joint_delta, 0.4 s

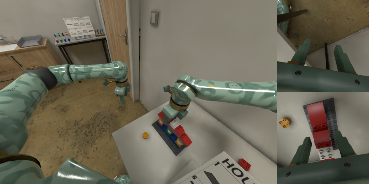R joints 104 21 -104 108 -118 92 7, 435 -49 883, 0 0 -100, 78 -62 0, 52. L joints 88 47 -88 101 112 -102 5, 508 236 854, 1 0 -100, 99 16 1, 52. Torso joints 264. Base. Camera 174 26 1301, 66 23 -71, 32 -95 0

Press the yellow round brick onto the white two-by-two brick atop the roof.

R510503506506508508498500 L500500500501500500500500 B500500500
